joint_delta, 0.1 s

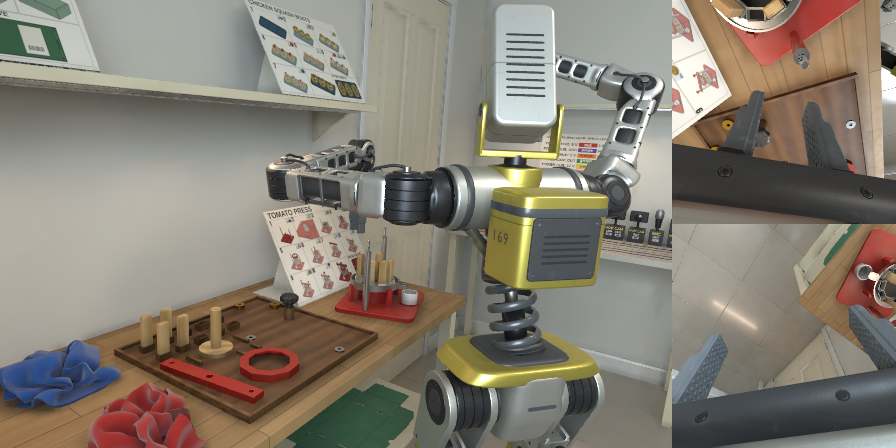R joints -22 143 52 83 -42 108 -144, 378 -244 518, 0 0 -100, 0 100 0, 110. L joints 90 43 -78 100 -88 102 -24, 453 184 256, 0 -1 -100, -99 -17 0, 36. Torso joints 465. Base. Camera -788 583 522, 95 -26 -20, -26 -97 4

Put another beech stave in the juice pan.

L476610505561496492490500 B500500500
